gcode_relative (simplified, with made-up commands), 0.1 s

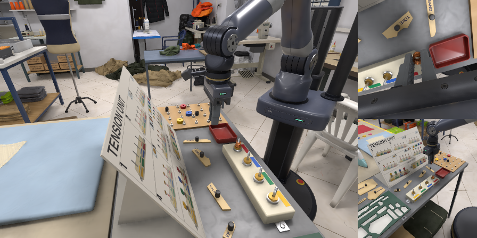R 566 -84 118, 0 -1 -100, -66 -75 1, 14. Base. Camera 1023 185 419, -64 -58 -50, -66 75 -2

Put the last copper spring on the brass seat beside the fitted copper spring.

G91 G1 X4.5 Y22.6 Z2.2 A0.1 B0.5 C0.7 S9.2
